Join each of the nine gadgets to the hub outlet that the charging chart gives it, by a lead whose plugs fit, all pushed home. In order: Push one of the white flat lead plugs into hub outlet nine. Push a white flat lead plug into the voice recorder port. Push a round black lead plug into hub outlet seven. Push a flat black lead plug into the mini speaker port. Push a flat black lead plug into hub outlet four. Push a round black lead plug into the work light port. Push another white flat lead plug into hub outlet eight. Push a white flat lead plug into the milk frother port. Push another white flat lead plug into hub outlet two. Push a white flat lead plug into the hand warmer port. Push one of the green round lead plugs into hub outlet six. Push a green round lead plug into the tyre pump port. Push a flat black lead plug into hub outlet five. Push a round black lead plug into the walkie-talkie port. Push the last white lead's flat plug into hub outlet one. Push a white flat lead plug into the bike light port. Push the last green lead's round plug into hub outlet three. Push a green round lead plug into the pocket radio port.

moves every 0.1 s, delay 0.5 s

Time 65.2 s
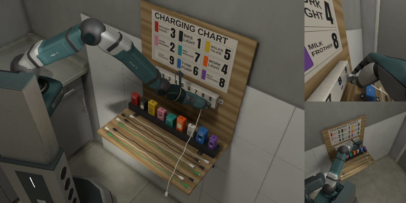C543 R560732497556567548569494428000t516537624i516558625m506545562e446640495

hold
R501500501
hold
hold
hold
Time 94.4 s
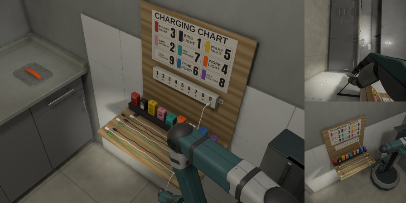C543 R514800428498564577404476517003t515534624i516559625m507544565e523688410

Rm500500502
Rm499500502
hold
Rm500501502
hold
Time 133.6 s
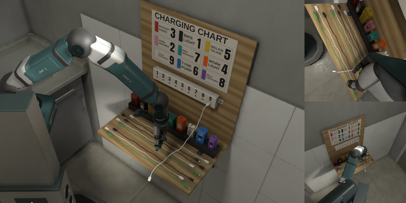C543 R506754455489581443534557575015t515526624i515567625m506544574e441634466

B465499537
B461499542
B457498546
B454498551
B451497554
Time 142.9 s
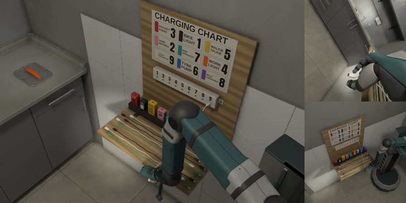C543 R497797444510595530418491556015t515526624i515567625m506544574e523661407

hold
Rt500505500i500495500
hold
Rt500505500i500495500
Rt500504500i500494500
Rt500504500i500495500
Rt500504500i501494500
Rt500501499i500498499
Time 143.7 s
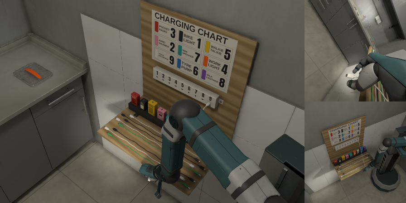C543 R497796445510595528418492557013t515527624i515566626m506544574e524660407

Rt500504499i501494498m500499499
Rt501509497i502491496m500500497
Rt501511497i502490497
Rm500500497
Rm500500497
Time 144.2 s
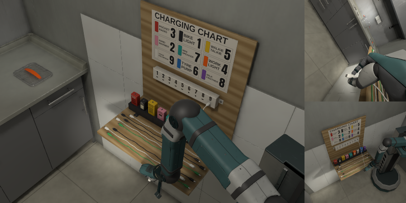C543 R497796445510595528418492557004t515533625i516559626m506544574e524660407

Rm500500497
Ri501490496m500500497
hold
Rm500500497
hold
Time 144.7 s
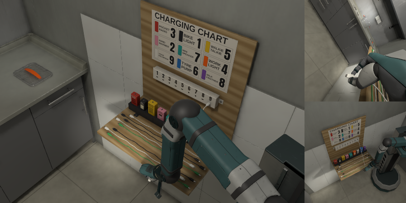C543 R497796445510595528418492557002t515534624i516557625m506544571e524660407

hold
Rm500500497
hold
hold
Rt501505499i501495499m500501500
Rt500499500i500499500m500500502
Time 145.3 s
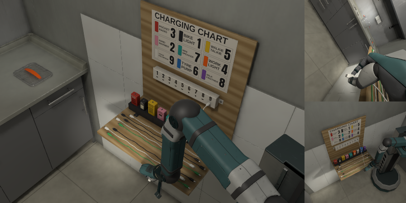C543 R497796445510595528418492557002t515534624i516557625m506544566e524660407

Rt500498500i500502500
Rt500497500i500502500
hold
Ri500501500
Ri500502500m500500502
Ri499502500
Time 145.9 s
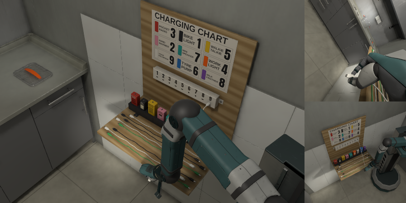C543 R497796445510595528418492557004t516533624i516558626m506545564e524660407

Ri499502500m500498505
hold
R500500501498500499500i500501500m500499504
R500501502495500496500
R500501502495500496500m500500502
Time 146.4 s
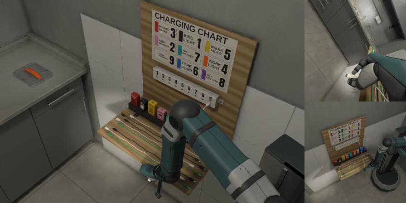C543 R497796445510595528418492557007t516531624i516561625m506544566e524660407

R500500501497500497500m500500502
hold
Rm500501502
hold
hold
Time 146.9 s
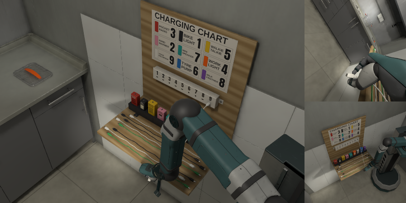C543 R497797445513596524418497557007t516531624i515563626m507543571e524659407

hold
hold
R500500499500500500500
hold
hold
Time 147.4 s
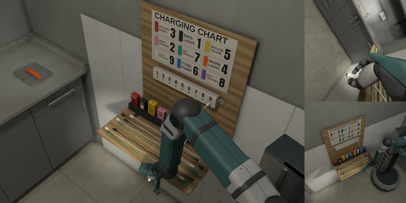C543 R497797445515596522418500557007t516531624i515563626m507543574e524658407

hold
Rt499505500i500495500
hold
Ri501494500
Rt500501499i500497499
Rt501505498i501493497m500500499
Rt502510497i502490496m500500497
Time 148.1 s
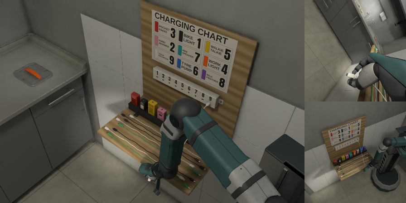C543 R497797445515596522418499557007t516531624i515563626m507543574e524658407

hold
Rt501510497m500500497
Rm500500497
Rm500500497
Rm500500497
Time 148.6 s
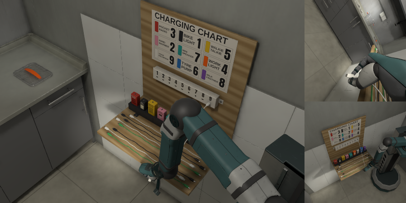C543 R497797445515596522418499557002t515534624i516558625m507543574e524658407

hold
Rm500500497
hold
Rm500500497
hold
hold
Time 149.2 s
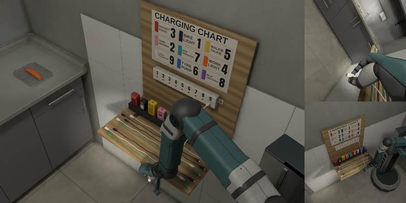C543 R497797445515596522418499557001t516535624i516558625m507544568e524658407

R499496499t501512496i502488496m500501498
R498491497i502487495
R496484496500500501500t501513496
R495477495t501512496
R496470495499500501500
R497465496
R497458500500499500500
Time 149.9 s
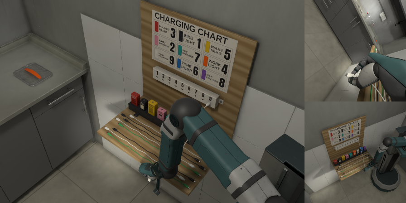C543 R497796445515596522418499557001t516535624i517558625m507544563e524658407

R497453504502499500500
R496449510503498500500
R496449513504497500500
R496457513504498500500
R497470510503498500500
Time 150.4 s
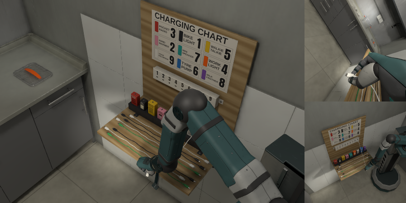C543 R495781443513597522418498557001t516535624i517558625m507545563e526646402

R498484506502499500500
hold
hold
R500500500
hold
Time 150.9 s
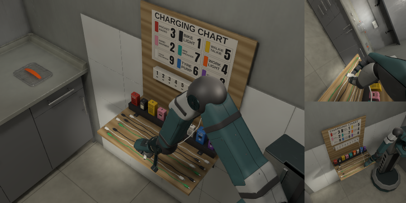C543 R492756448512595528416495554001t516535624i517558625m507545563e533627392

B502500498
B506500493
B511500488
B515500483
B519500478
R501500500 B524499473
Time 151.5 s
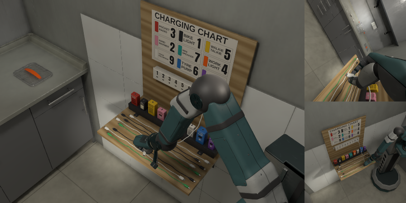C543 R492753449512595530416494553001t516535624i517558625m507545563e535625391

B528499468
B532499465
B536499461
B540498456
B543498451
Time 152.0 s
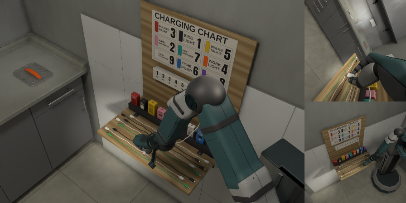C543 R492754450514595529419494558001t516535624i517558625m507545563e532625389

B547498448
R500500501 B551497444
B554497439
B557497437
R500500500 B560496434
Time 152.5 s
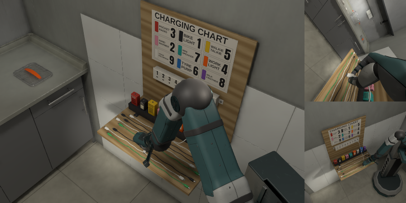C543 R492753452518595527428494570001t516535624i517558625m507545563e523625387

B563496430
B565496428
B567495426
B569495423
B572495422
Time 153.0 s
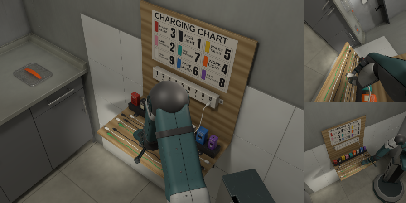C543 R492753456523595522445494583001t516535624i517558625m507545563e509625385

B573494420
B574494417
B575494417
R501501500 B575494417
B576493416
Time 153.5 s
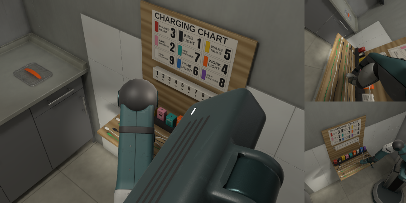C543 R494753459528595515471494595001t516535624i517558625m507545563e490625387

R501500500500500500500 B577493416
B577493416
B576493417
Rt502513496 B576494417
B575494419
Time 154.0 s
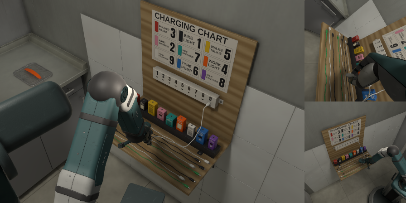C543 R497754463532595505502494600001t516535624i517558625m507545563e471625395

B575494418
B573494419
B572494421
B569494424
B568494427
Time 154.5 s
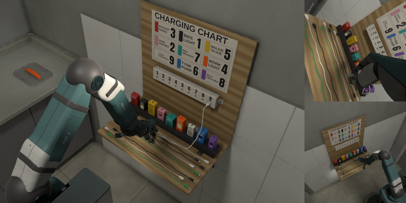C543 R501753465532595495533494594001t516535624i517558625m507545563e455625409

R500500501 B566495430
B563495434
B560496436
B557496440
B555496443
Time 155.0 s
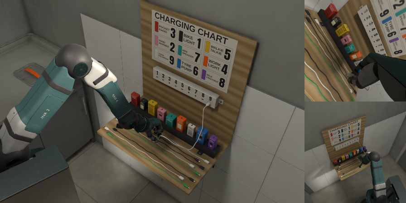C543 R506753466529595485560494580001t516536624i517558625m507545563e445625426

B552497447
B548497452
B544498455
B541498459
R500500500 B538498464
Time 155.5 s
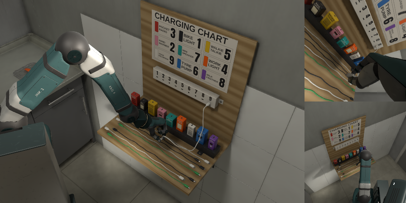C543 R510753466524595479578494562001t517536624i517558625m507545563e440625444

B533499468
B529499474
B525499477
B521500481
B516500486
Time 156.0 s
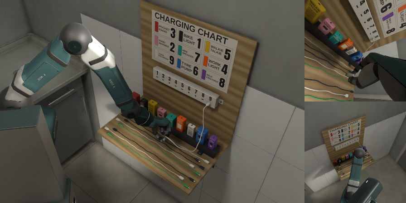C543 R512753465519595475589494546001t517536624i517558625m507545563e440625457

R500500500 B512500489
R500500500 B508500491
hold
hold
hold
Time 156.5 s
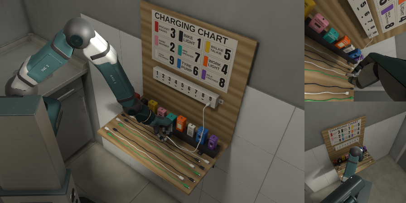C543 R514753466517595473593494536001t517536624i517558625m507545563e441625465

hold
hold
hold
hold
hold
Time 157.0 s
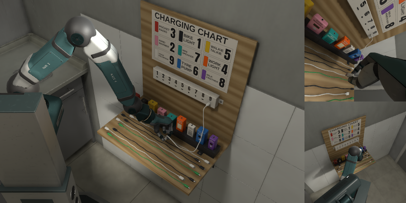C543 R514754466516595473593494535001t517536624i517558625m507545563e442625468

hold
R506498506498497499500
R513495512496493497500i502486495
R520493519494490495500t501514495
R525491524493488493500
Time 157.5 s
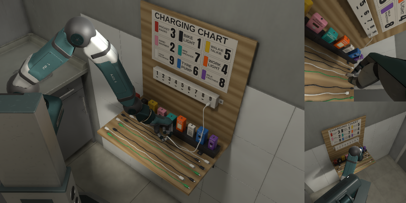C543 R514754466516595472594494535001t517536624i517558625m507545563e442625468

R528490526492487492500
R528490527491487492500
R528491527491487492500
R528490528491488492500
R528491527491488492500
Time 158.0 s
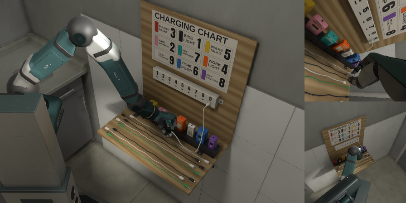C543 R521751471524592469589492545001t517536624i517558625m507545563e442626470

R526493526492489492500
R519504519494492494500
R511514512497496496500
R504517505499498498500
R501513502
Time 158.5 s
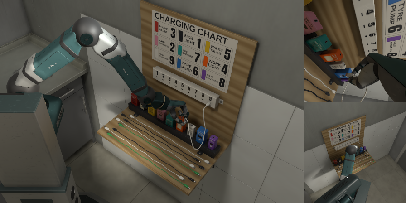C543 R537746485545581463574490566000t517536624i517558625m507545563e445630476

R500507501
hold
hold
hold
hold
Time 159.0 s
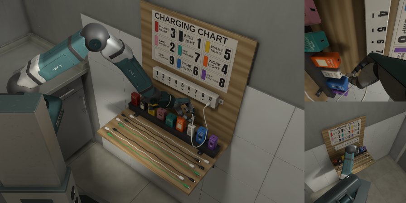C543 R545750492555574461566490574000t517536624i517558625m507545563e450637480

hold
hold
hold
hold
hold
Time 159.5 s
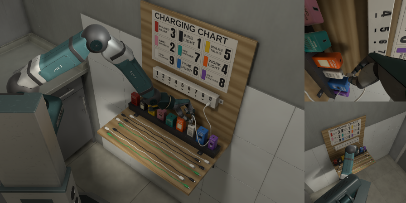C543 R545751492555574461566490574000t517536624i517558625m507545563e451638481

R501504500502501500500t501514495i502484494
R502509500504503500500t501515495i502483493
R502509500
R501505500501501499500
R500502500
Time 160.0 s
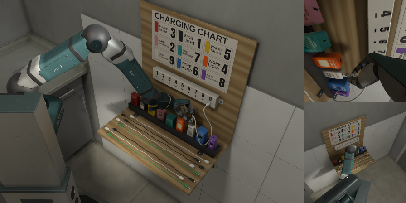C543 R545751492555574461566490574000t517536624i517558625m507545563e451638481

R499502500
R500502500
hold
hold
hold
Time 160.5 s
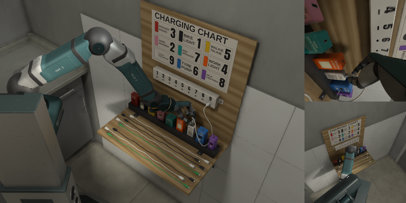C543 R545754492554575463568486572000t517536624i516558625m507545563e453641481

R500501500t501519492i504479491
R500502500t501520492
R499503500i504478491
R499503500i504478490
R500504500500500501500
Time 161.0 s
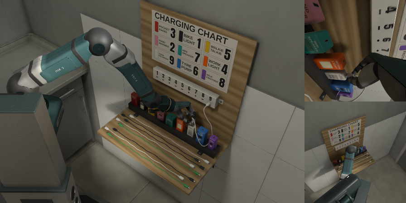C543 R545754492555575463568486572000t517536624i516558625m507545563e453642481

R500505500
hold
hold
hold
Rt505520492
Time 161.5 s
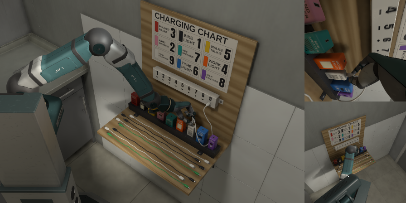C543 R545755492555575463568486572000t516537623i517558625m507545563e453642481

Rt505517494i501480492
R500502500t505515495i501482493
R500500501t505515495i503483494
R500499501t503514495i503484494
R500498500t502514495
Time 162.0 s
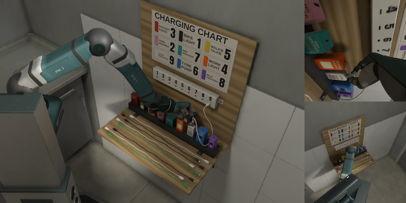C543 R545755492555575463568486572000t514537623i518558625m507545563e453642481

R500497500t501513496i501485494
R500496500
R500497500
Ri502486495
hold
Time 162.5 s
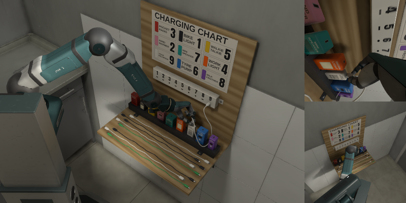C543 R545755492554576463568486572000t517536624i517558626m507545563e453642481

hold
hold
hold
hold
R499500500494496502500t501514495i503484494
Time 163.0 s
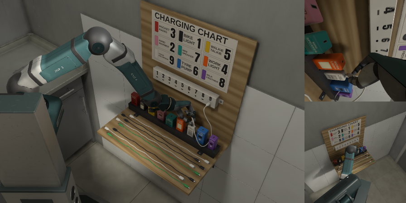C543 R545754492554576463568487572001t517536624i516558625m507545563e452641481

R499501500489493504500
R499502500492495503500
R500502500
R500503500
R500503500
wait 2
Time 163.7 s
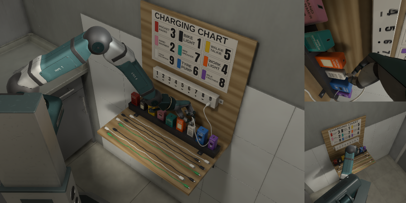C543 R545754492554574460564494576001t517536624i516558625m507545563e452640481

hold
hold
hold
R499502500t502519493i503479491
R499503500t503520492i504478490
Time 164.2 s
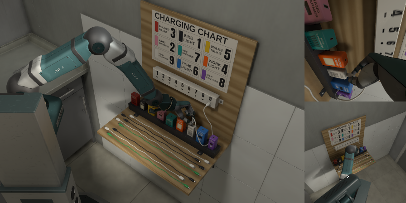C543 R545754492554574459563496577000t516536624i516558626m507545563e452641481

Rt503521492i504477490
R500504500
hold
R499504499
hold
R499504500
hold
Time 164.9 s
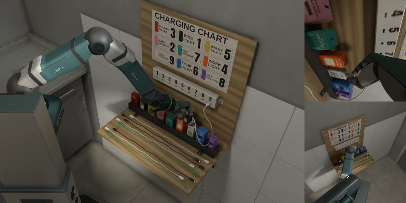C543 R545755492554574459563496577000t516536624i516558625m507545563e452641481

hold
hold
R500504501
hold
R500504501
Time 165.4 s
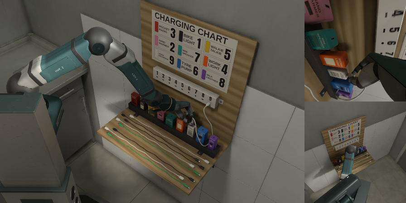C543 R545755492554573459563496577000t515536624i516558625m507545563e453641481

hold
hold
hold
hold
R499504501500500501500
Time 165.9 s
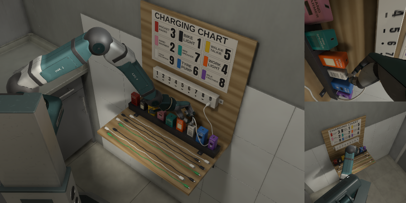C543 R545755492554573459563496577000t515536624i516558625m507545563e453642481

R498503502
hold
R499504501
hold
Rt506521492
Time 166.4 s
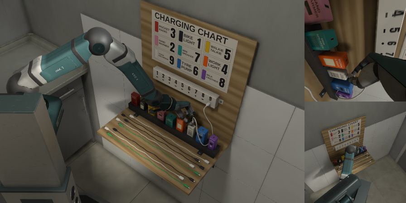C543 R545755492554573459563496577000t514536624i516558625m507545563e453642481

hold
hold
hold
R500505500t507526489i506473487
R500506499t507527488i506472486
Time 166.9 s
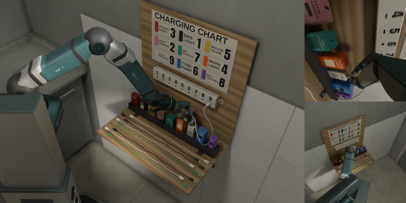C543 R545755493554574459563496577000t514536624i516558625m507545563e453641481

R499506499
R499507500
hold
hold
hold
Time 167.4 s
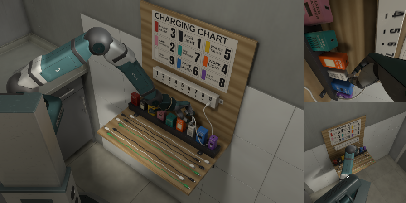C543 R545755493554574459563496577000t514536624i516557625m507545563e453642481

R499507499
hold
R499508500
R499508500
hold
hold
